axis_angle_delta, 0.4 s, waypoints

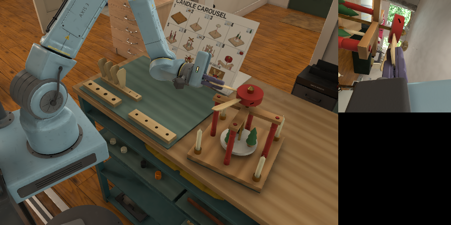R 496 -245 228, 37 -93 -1, 44 17 89, 2. Base. Camera -30 -710 710, 45 61 -65, 81 -59 1

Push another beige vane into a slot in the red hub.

position: 0.0 0.0 0.0; gripper: 1.5
